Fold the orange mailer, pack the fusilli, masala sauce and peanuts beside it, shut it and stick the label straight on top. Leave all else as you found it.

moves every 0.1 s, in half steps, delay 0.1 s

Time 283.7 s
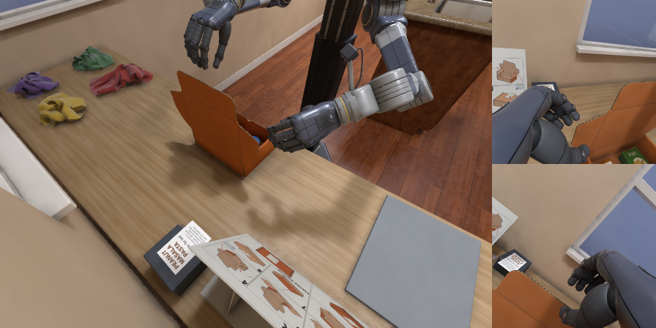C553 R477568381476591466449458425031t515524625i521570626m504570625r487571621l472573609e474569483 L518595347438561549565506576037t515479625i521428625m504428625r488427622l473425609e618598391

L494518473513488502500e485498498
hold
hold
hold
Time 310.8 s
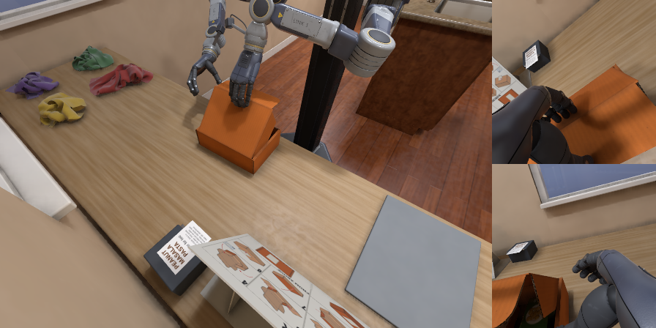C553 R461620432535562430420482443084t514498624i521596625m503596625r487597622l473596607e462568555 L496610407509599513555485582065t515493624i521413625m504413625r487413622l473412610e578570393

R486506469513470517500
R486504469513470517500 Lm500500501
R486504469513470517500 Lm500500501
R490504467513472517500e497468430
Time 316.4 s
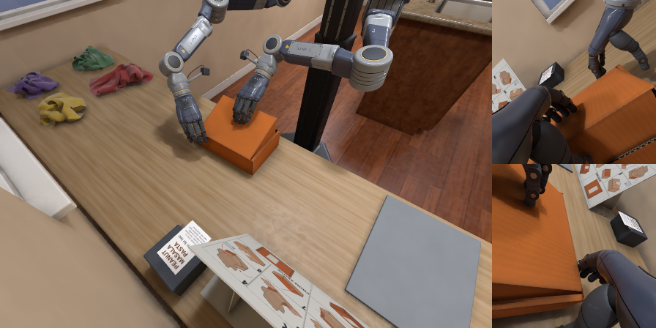C553 R454642399506600501538499408084t514498624i521596625m503596625r487597622l473596607e471569488 L496631406487597481556523579068t515493624i521411625m504409625r487413622l473412610e583580392

L513512517514500492500t500492500i500505500m500503500r500503500l499502500
L514512519515500489500t500493500l499502500
L512510519519500488500t500495500i500506500m500506500r500498500l500498499
Ri501499500 L511510515519500488500t500507500i500499500l499493498
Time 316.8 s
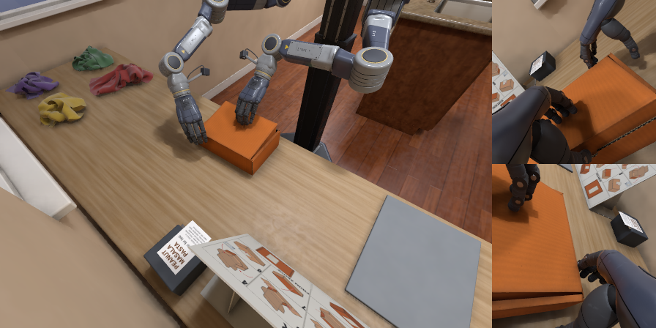C553 R454642399506600501538499408084t514498624i521596625m503596625r487597622l473596607e470569488 L498633409494599490557512581058t515485624i521415625m504409625r487416622l473417611e583581392

L510512512515500489500m500505500
L507512508512500492500m500504500l499495499
L504510507509500495500
L504508505505500496500
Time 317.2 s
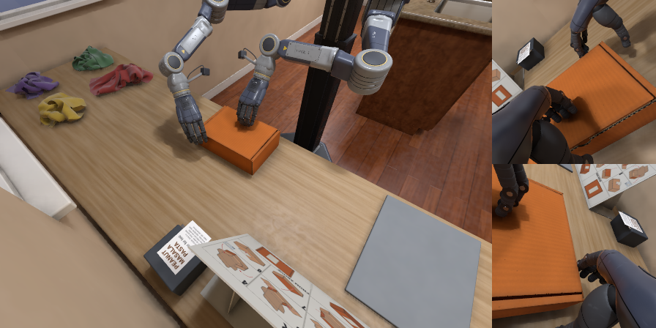C553 R454642399506600501538499408083t514498624i521596625m503596625r487597622l473596607e471569488 L500635411501600502558498582065t515493624i521413625m504413625r487413622l472411609e583583393

L503508503
hold
hold
hold
R500470500t501510500i500499500m501491500r500492500l500492502 L502468501t500491500i500509500m500509500r500508500l500508500e501480496
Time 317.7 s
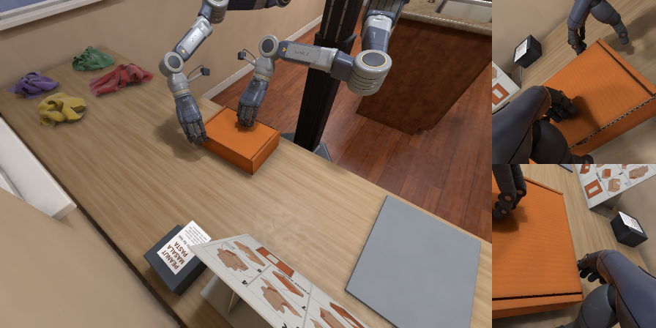C553 R454642399506600501538499408083t514498624i521596625m503596625r487597622l473596607e471569488 L500636412502600502558497582064t515493624i521413625m504414625r487413622l472410609e583584393

R499440496t501514500m501488500r500488500l500489502 L506436500t500487500i500512500m500512500r500511500l500511500e500464494
R502416499t500513500m500488500r500488500l500488502 L519420492495504504500t500488500i500512500m500512500r500512499l500511500e521460485
R505412509498498499500t500512500m500488500r500488500l500491500 L535426485488512510500t500490500i500505500m500505500r500506499l500509500e546466480
R492432523490490501500t500511500m500488500r500488500l500490499 L551444474483516513500t500498500i500505500m500505500r500506500l500504500
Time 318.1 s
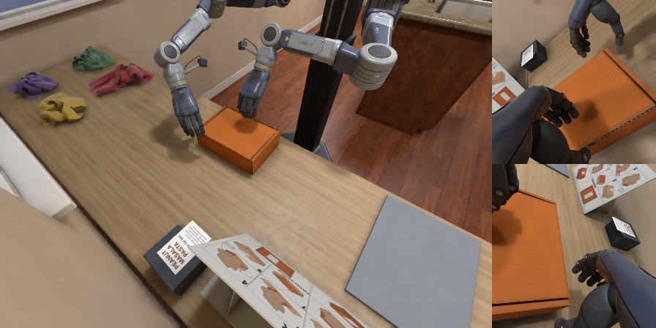C553 R453629398506600501539498408063t515511624i521595625m504584625r487584622l473582610e470559490 L502623410500600500560500580040t515481624i521426625m504427625r487425622l472422609e588576390

R476460532482482503500t500510500m500488500r500488500l500491500 L561464467480518517500t500498500i500504500l500504500
R465480538478478503500t500507500m500495500r500495500l500496500 L562476464481520518500t500498500i500502500m500502500
R462488539477476501500t500501500m500496500r500496500l500498500 L562478464481520518500t501485497i500507499m500504499e617502492
R462492541475476501500t500502500 L565476466481520518500t500497500i500502500m500501500e628498501
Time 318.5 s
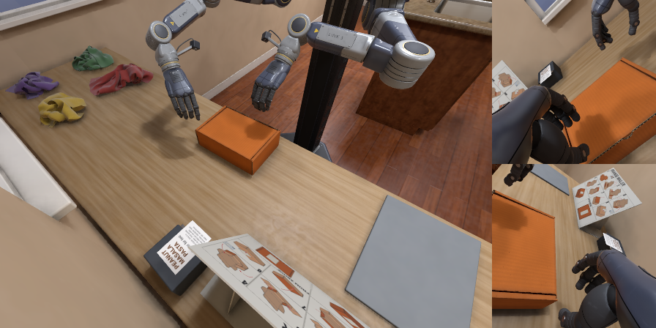C553 R448621405505599488551487415046t515522624i521595625m504572625r487572622l473574609e465560499 L515616402486598487569520569032t515477624i521429625m504430625r487429622l473427609e611575386

R464492540475476501500i499496501r500505500l499506500 L565474468481520520500t500502500i500499500m500499500
R464492540475476501500t501516497i499488501m500496499l499506500 L563476468483520520500
R465492536478478503500t500501500i500493500m499500500r500499500l500498500 L556480470486516517500i500498500m500499500
R480496523488486502500i500491499m500501500l500496500 L533488484493510511500
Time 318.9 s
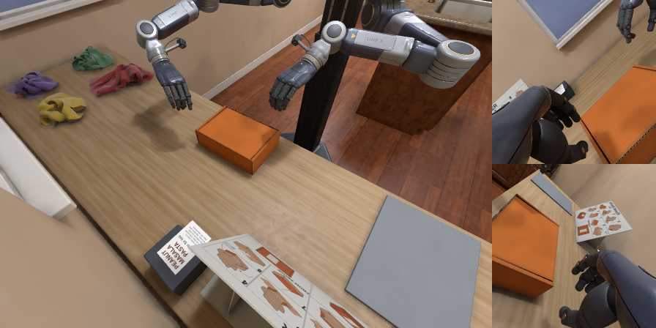C553 R439619412507595470566473429033t516530623i521587626m504568625r487576622l472578609e463567503 L528610394469592477574539554031t515476624i521430625m504430625r487429622l473428610e639578391

Ri500491499l500495500 L509496495
R501500502500500500500i500489500
Ri500489500
Rt501515497i500495499m500496499
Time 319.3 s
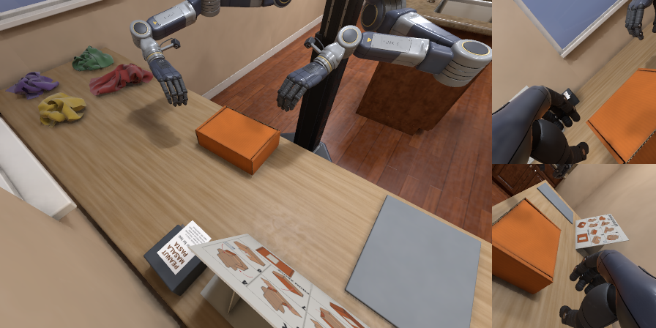C553 R437619414508594467568471433034t515524624i521576625m504570625r487571622l472572609e463568502 L530609393465591476575542551032t515476624i521430625m504430625r487429622l473428610e642578393

Rt500499500i500498500m500500501
Rt500506499i500496500m500498500
Rt499492502i500498501m500502501 L502498501
Rt500495501m500501500 L503498503
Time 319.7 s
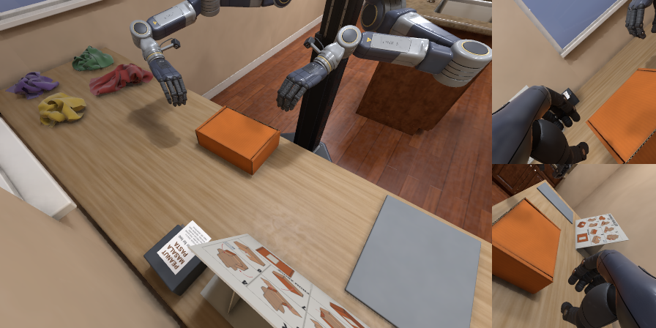C553 R437619414508594467568471433025t515529623i521570625m504569625r487571622l472572609e463568502 L530609393465591476575542551032t515476624i521430625m504430625r487429622l473428610e642578393

hold
hold
hold
hold
B507499502
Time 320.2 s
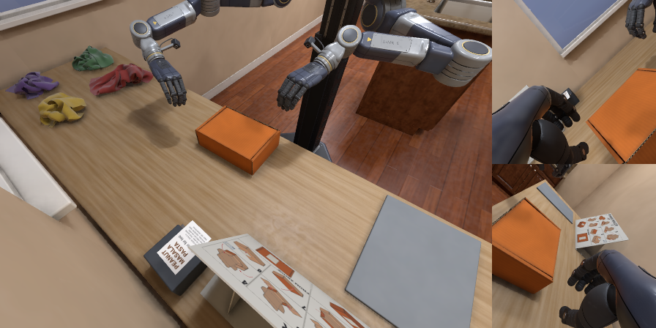C553 R437619414508594467568471433031t515524624i521570626m504570625r487571622l472572609e463568502 L530609393465591476575542552032t515476624i521430625m504430625r487429622l473428610e643578393

B518498504
B530496507
B539495510
B544494511
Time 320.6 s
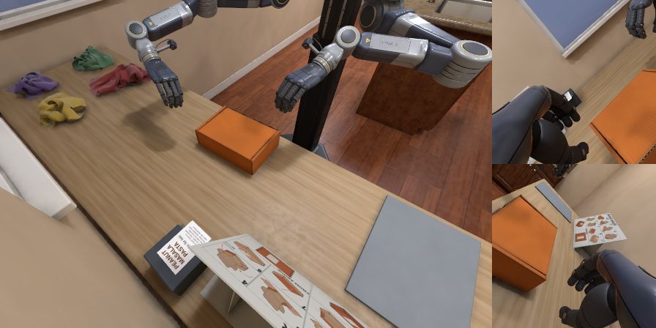C553 R434618408508594467569471434031t515524625i521570626m504570625r487571622l472572609e458568495 L527608388465591475574543552032t515476624i521430625m504430625r487429622l473428610e638578389

B544494511
B541495510
B534496509
B523497506
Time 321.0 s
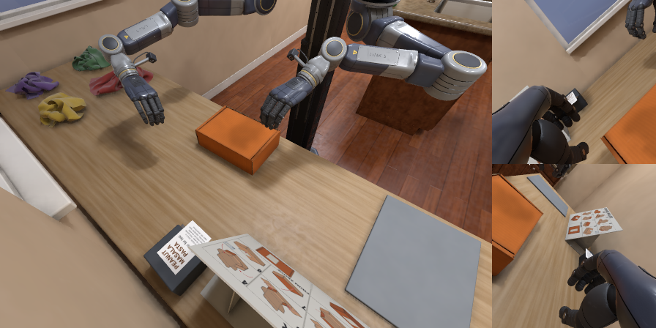C553 R421619387510594468571471436031t515524625i521570626m504570625r487571622l472572609e441567476 L514609371467591475572542555032t515476624i521430625m504430625r487429622l473428610e627578376

L506496505 B510498503
hold
hold
hold
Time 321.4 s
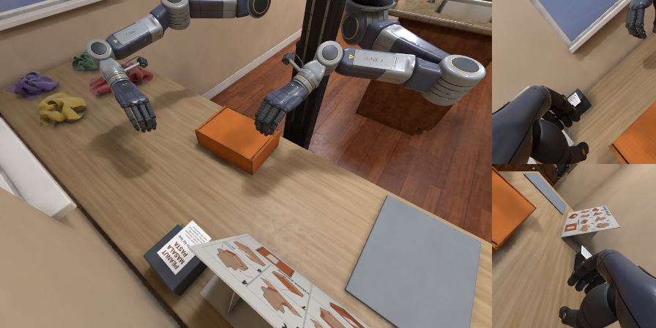C553 R419619384510594468572471437031t515524625i521570626m504570625r487571622l472572609e439567474 L513609368467591474572542556032t515476624i521430625m504430625r487429622l473428610e626578374

hold
hold
R502502499
hold
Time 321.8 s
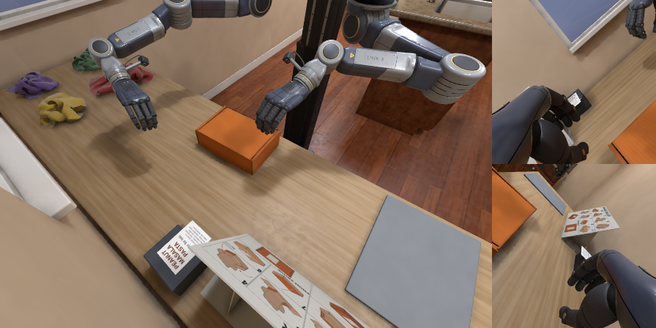C553 R419619383510594468572471437031t515524625i521570626m504570625r487571622l472572609e440568473 L513609368467591474572542556032t515476624i521430625m504430625r487429622l473428610e625578374

hold
hold
L484506476499498502500
L465512446497494503500
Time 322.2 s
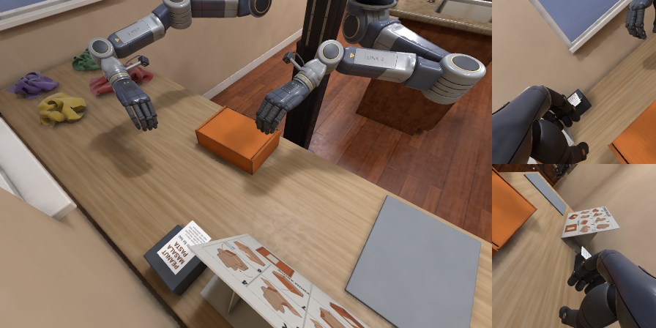C553 R419619384510594468572471437031t515524625i521570626m504570625r487571622l472572609e440568473 L513609367466591474571542556032t515476624i521430625m504430625r487429622l473428610e624579374

L456516430495494506500e464518486
L452518425495494506500e458518486
L451518423495492506500e452522485
L449516423494492506500e450524486
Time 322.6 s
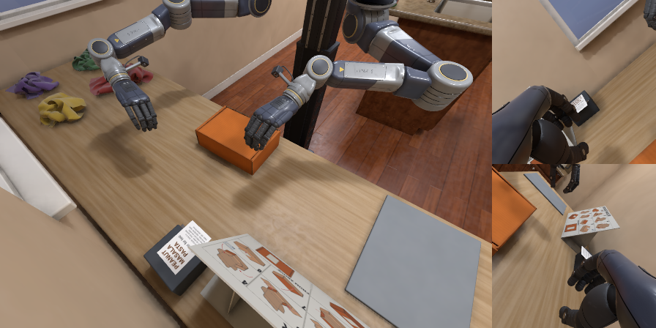C553 R419619384510594468572471437031t515524625i521570626m504570625r487571622l472572609e440568473 L502613351465589470567546558032t515476624i521430625m504430625r487429622l473428610e615583371

L449516423494492506500e448524489
L451518421494492506500e445520490
L451516421494492508500e443520492
L451516421494492508500e438522494
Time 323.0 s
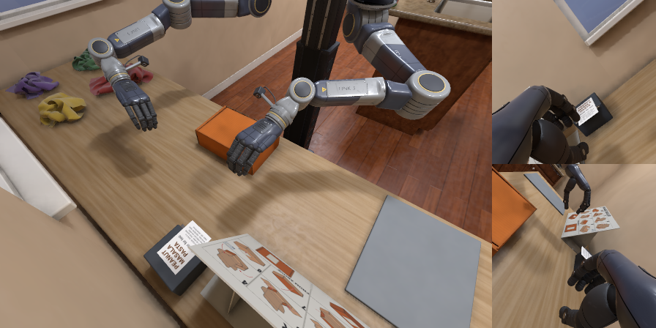C553 R419619384510594468572471437031t515524625i521570626m504570625r487571622l472572609e440568473 L491617333464586464562551560032t515476624i521430625m504430625r487429622l473428610e604587368

L451516421494492506500e434520497
L451516423494492506500e430516498
L457514434495492506500
L465510448495494504500
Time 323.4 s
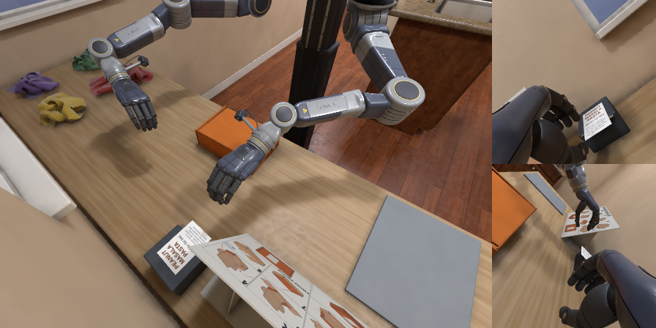C553 R419619384510594468572471437031t515524625i521570626m504570625r487571622l472572609e439568474 L479621316463583459556555561032t515476624i521430625m504430625r487429622l473428610e590590368

L481504470
hold
hold
L504498501
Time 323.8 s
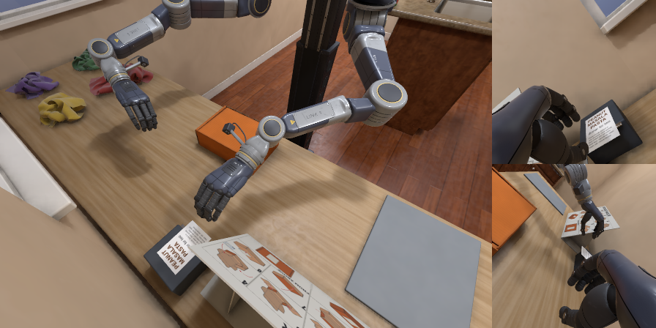C553 R419619384510594468572471437031t515524625i521570626m504570625r487571622l472572609e439567474 L475622310462582457555557561032t515476624i521430625m504430625r487429622l473428610e586591368

hold
Lt500504501i500495501m500504498r500501499
Lt499515502i498483502m501516487r501513493l501506498
Lt500527501i496472501m502525469r502527476l505524488
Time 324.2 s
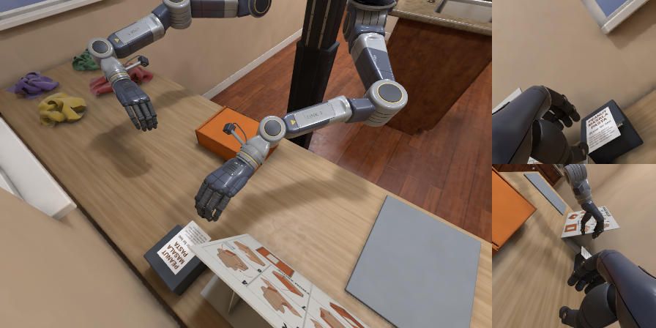C553 R419619384510594468572471437031t515524625i521570626m504570625r487571622l472572609e439568474 L475622310462582457555557561034t515478625i521427626m504433624r487430621l473428609e586591368

Lt500530498i495472497m502521460r503529456l507533469
Lt500522497i496482496m501509469r502517458l504523459
Lm501501481r501503471l501509468
Lt500504499m500500491r500497490l500501484
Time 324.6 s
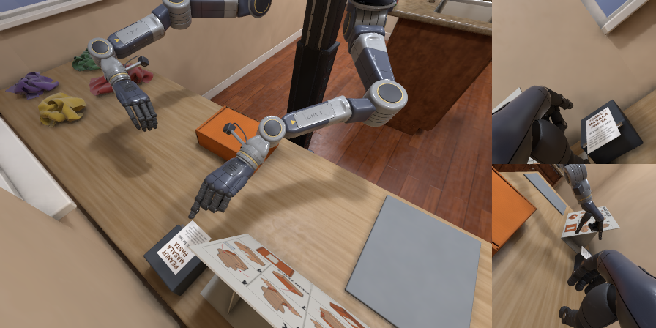C553 R419619384510594468572471437031t515524625i521570626m504570625r487571622l472572609e439568474 L476622310462582457555557561069t515511624i515397625m506456581r490461574l479461572e586591368

Lr500499496l501500496
L501502502499500502500t500496501i500504501r500500498l501500495
L499516502490498509500t500488502i500511502l500499496
L498532501481498518500i500512501
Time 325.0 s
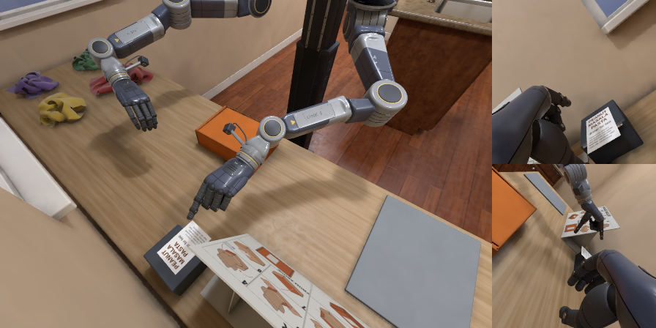C553 R419619384510594468572471437031t515524625i521570626m504570625r487571622l472572609e439568474 L475623310461581456553559561068t515510624i515397625m506457575r490460567l479461561e586595370

L496540501477500520500t500488500i500513500
L497538503479500519500t500491500i500511500e483594555
L499534502480500517500t500491499i500512500e477576555
L500534500481498514500t500489500i500512500e473560550
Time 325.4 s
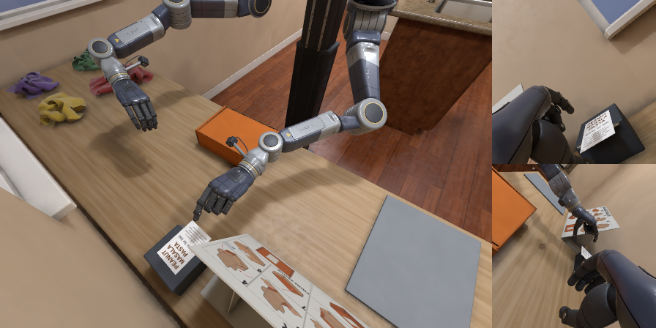C553 R419619384510594468572471437031t515524624i521570626m504570625r487571622l472572609e439567474 L474630310451567444544574551045t515495625i515414625m506457574r490460566l479461560e584615381

L498536501485498513500t500489500i500512500e473538535
L488532495487500512500t500489500i500510500
L480526483488500510500t500491500i500505500
L476516476492500507500t500501500
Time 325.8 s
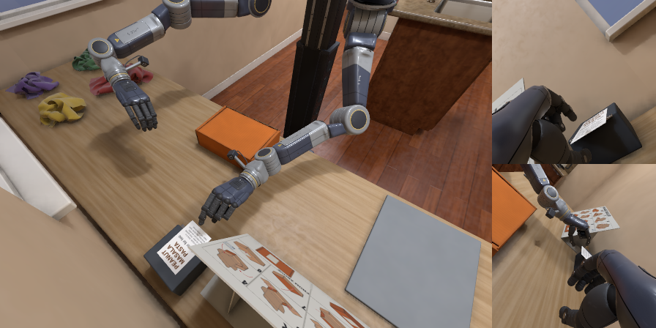C553 R419619384510594468572471437031t515524625i521570626m504570625r487571622l472572609e439567474 L472638308446556437536583543025t515482625i515428625m506457574r490460566l479461560e577619385

L475508474t501490498i501514497m500500498r500500498l500500499
L484500482499500502500t500497500i500502500m500499500r500500499l501500500
Lt501488498i501510498m500500499r500500499l500500499
Lt499501501i499494501m500500501r500500501l500500501
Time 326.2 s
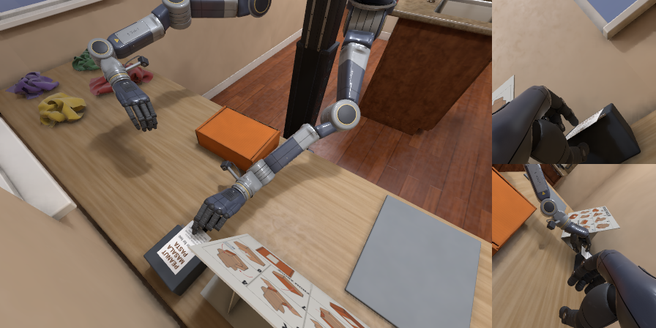C553 R419619384510594468572471437031t515524625i521570626m504570625r487571622l472572609e439567474 L467640303445553436534585540015t515476624i516434625m506456573r490460565l479461559e570613383

L503498503
hold
Lt500499500i500499500
R511500515 Lt500494500i500504500
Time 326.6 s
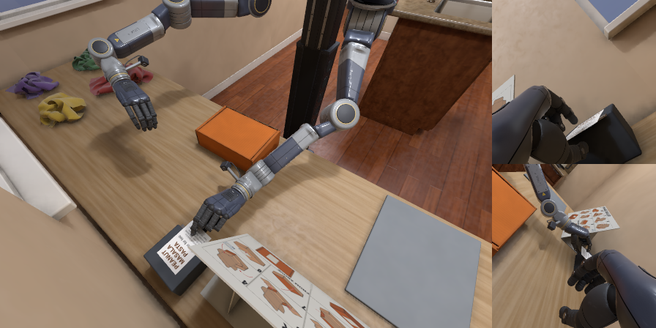C553 R419619384510594468572471437031t515524625i521570626m504570625r487571622l472572609e439567474 L467640303445553436534585540018t515476625i515431625m506457574r490460566l478461560e570613383

R524498539500502500500
R533496559500504500500 L504492505t500494500
R543498573500506500500 L507480510t500495500i500504500
R549498579500506500500 L512470513t500495500i500504500
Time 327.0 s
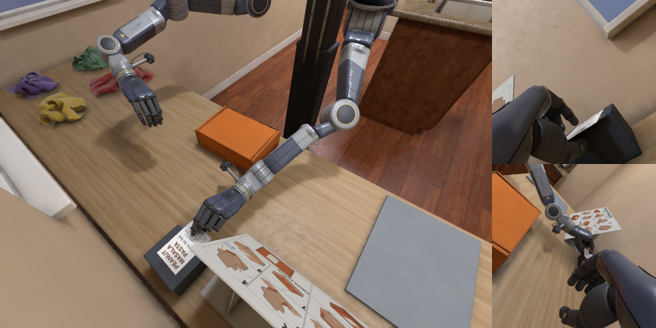C553 R423619391509594468571471436031t515524625i521570626m504570625r487571622l472572609e435563487 L467640303445553436534585540010t515470625i515434625m506457574r490460566l478461560e570614383

R550498583499504498500 L515460514t500495500i500504500
R549498579499504498500 L515454516t500495500i500504500
R544500570500504500500 L515446516t500495500i500504500
R535500552500504500500e506502561 L515438516t500495500i500505500
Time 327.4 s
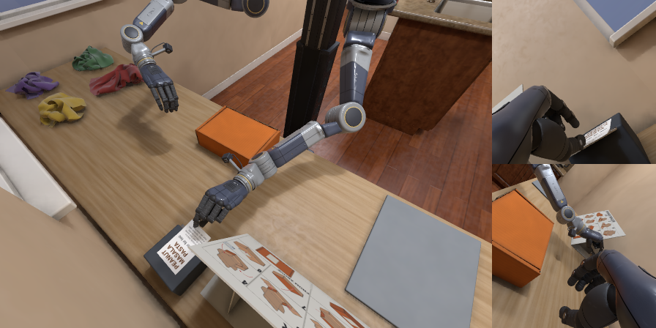C553 R434619410507594467568471432031t515524625i521570626m504570625r487571622l472572609e435556514 L470630306445553436534585540000t515463625i516439625m506457574r490460566l478461560e578618385

R519498528 L516434518t500495500i501505500
R507498508 L518432524t500496500i501505500
L518434538i501505500
L517436555i500505500
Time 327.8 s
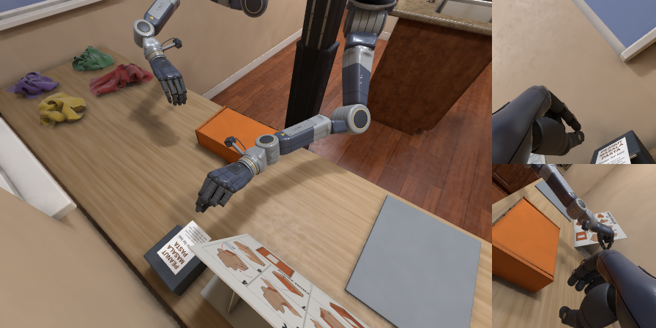C553 R437619415507594467567471431031t515524625i521570626m504570625r487571622l472572609e435557518 L473616311445553436534585541000t515458625i516445626m506457574r490460566l478461560e583620385

L516442574t501492497i501507497r500500499l501500499e529496493
L515450590500498500500t502478490i504521490m500500497r500500497l501500497e524500497
L515460598500496500500t502477490i504521490e514510506
L514468600t501488496i502512496m500500497r500500497l501500497e507516515
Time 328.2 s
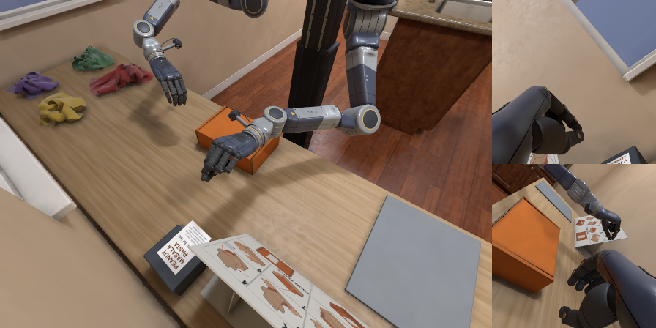C553 R437619415507594467567471431031t515524625i521570626m504570625r487571622l472572609e435557518 L476604328445553435534585541000t515456624i516447625m506457572r490460564l479461558e589621385

L514476602500498500500t501497499i501503499m500500497r500500497l501500497e500520521
L515484604500496500500i501503499m500500497r500500497e495524525
L516492606t501497498i501503499m500500497r500500497l500500498e490526528
L514498607m500499498r500499498l499499499e487528531
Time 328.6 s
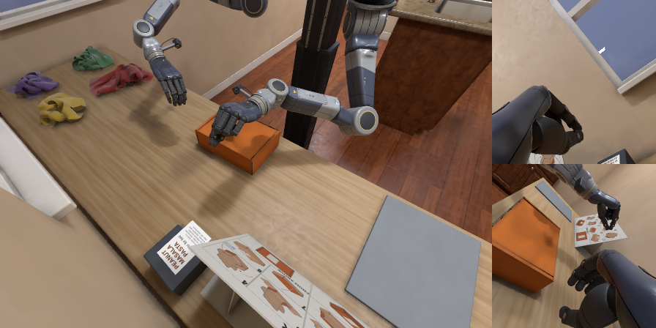C553 R437619415507594467567471431031t515524625i521570626m504570625r487571622l472572609e435557518 L479600351447553434533585541000t515457624i517446626m506457569r490460561l480461555e589626390

L514502607498496501500r499498499e483528532
L516508606r499499500e479526536
L515516604500496500500m500500501e481526539
L514524602r500500501e481526541
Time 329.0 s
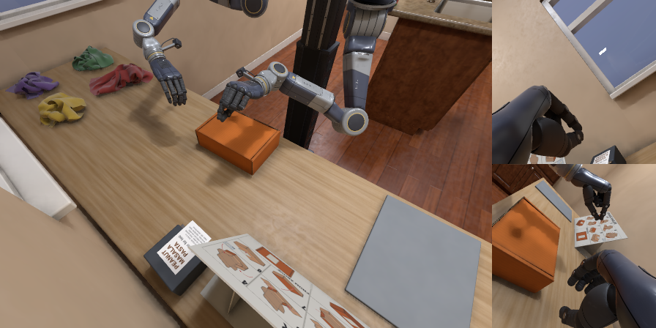C553 R437619415507594467567471431031t515524625i521570626m504570625r487571622l472572609e435557518 L482600371447552433532585541000t515458624i517446626m506456567r490459559l478460554e586630396

L514532600e484526545
L512536595498496501500i500503499e488524543
L512536582e488518537
L509528564t500497499l501500501
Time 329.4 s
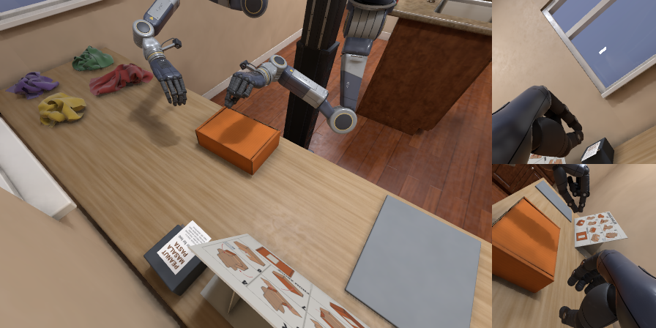C553 R437619415507594467567471431031t515524625i521570626m504570625r487571622l472572609e435557518 L485608395449552432531585542000t515458624i517446626m506456568r490459560l478460554e583637407

L506514534
hold
hold
hold
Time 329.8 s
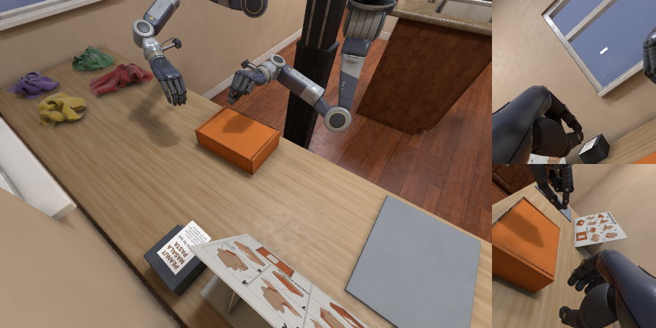C553 R437619415507594467567471431031t515524625i521570626m504570625r487571622l472572609e435557518 L486611401449552431531585542000t515458624i517446626m506456568r490459561l479460555e583638409

hold
hold
R502498499 L502500499
hold
L504500499
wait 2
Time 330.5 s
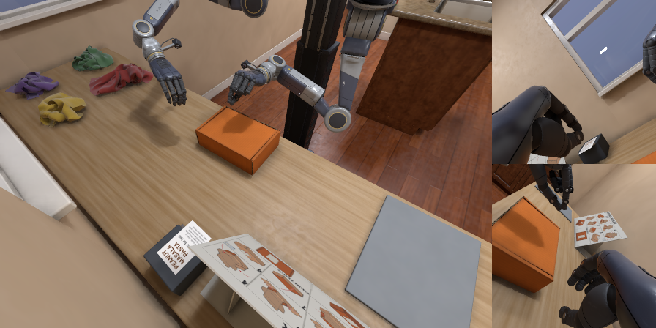C553 R437619415507594467567471431031t515524625i521570626m504570625r487571622l472572609e435557518 L486611401449552431531585542000t515458624i517446626m506456568r490459561l479460555e583638409

hold
Le506508521
Le515520550
Le517524564
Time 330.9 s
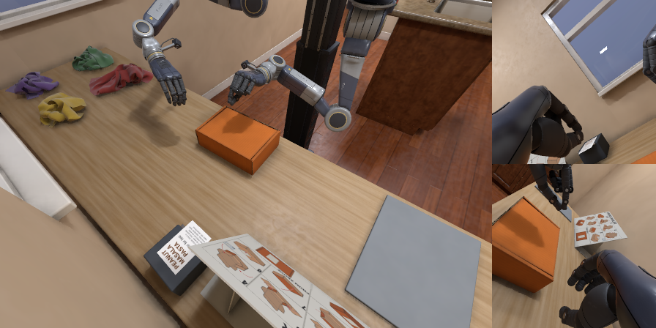C553 R437619415507594467567471431031t515524625i521570626m504570625r487571622l472572609e435557518 L486611401449553432531585542000t515458624i517446626m506456568r490459561l479460555e584640415

Le515520562
Le513516557
Le509510550
Le506506540
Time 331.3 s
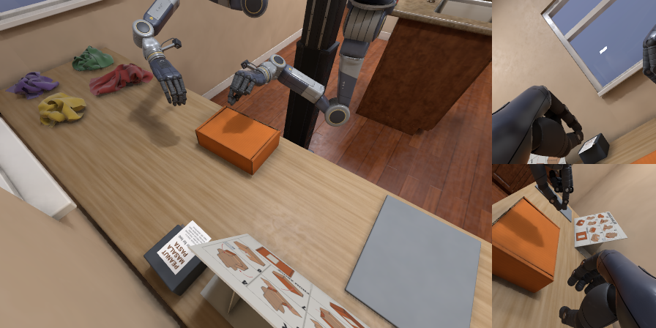C553 R437619415507594467567471431031t515524625i521570626m504570625r487571622l472572609e435557518 L486611401450553432531585542000t515458624i517446626m506456568r490459561l479460555e588644427

Li501502499e505504532
Le504504526
Le503502522
Le501502518
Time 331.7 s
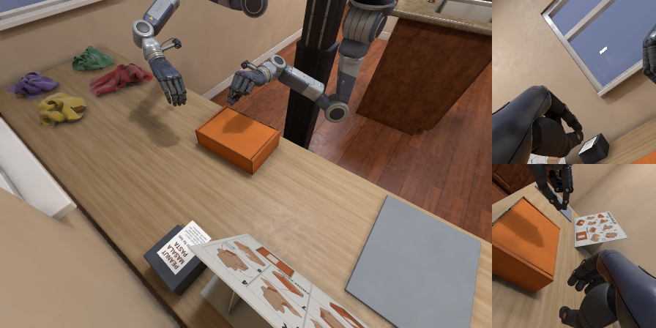C553 R437619415507594467567471431031t515524625i521570626m504570625r487571622l472572609e435557518 L486611401449552431531585542000t515458624i517446625m506456568r490459561l479460555e589645433

Le501502516
hold
Le500500513
L500500481502500499500t501499499i500501500
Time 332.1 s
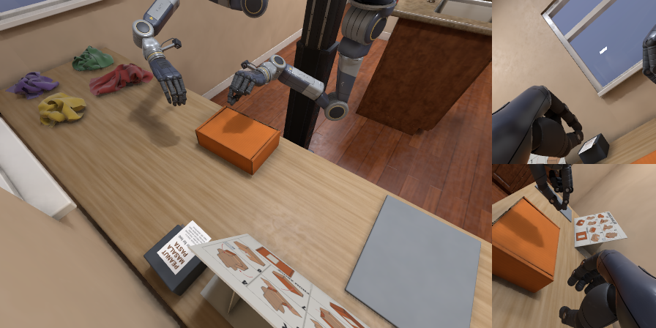C553 R437619415507594467567471431031t515524625i521570626m504570625r487571622l472572609e435557518 L486611401449552431531585542000t515458624i517446625m506456568r490459561l479460555e589645436

L497506451505502496500t500508500i499493501m500501503r500500502l500500502
L494508418509502495500t500517501i498485501m500501505r500501505
L492508404510502493500t500519501i498484500m500500505r500501505
L491508396510502493500t500513500m500500502r500501503l500500502
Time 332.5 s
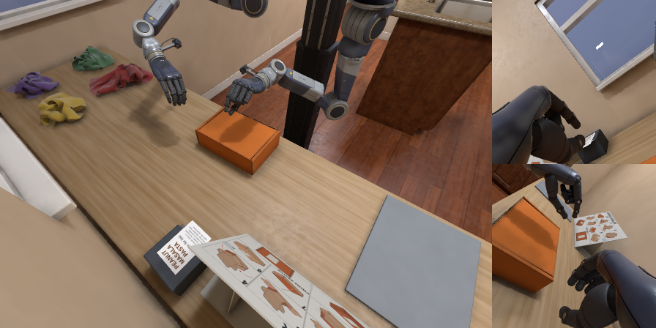C553 R437619415507594467567471431031t515524625i521570626m504570625r487571622l472572609e435557518 L484613385451558435535581546012t515472624i516434626m506457573r490460565l478460557e587645435

L491510396510502493500m500500502
L491510396510502493500t500501500i499498500m500500501
L491508396510504493500l500501501
L489508397510504493500
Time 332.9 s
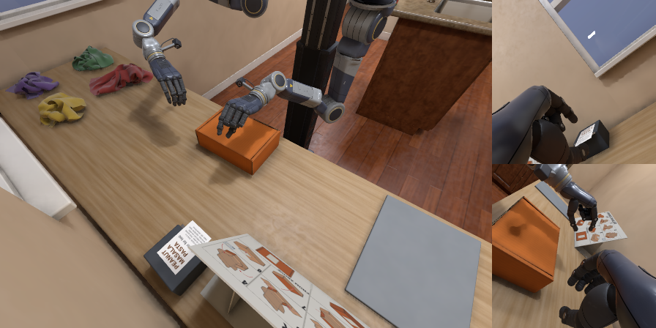C553 R437619415507594467567471431031t515524625i521570626m504570625r487571622l472572609e435557518 L481616363454566441541575552020t515477624i515429626m506457574r490460566l478460559e580643428

L489510397510502493500
L491510396510502493500
L491510396510504491500
L491510396512504490500
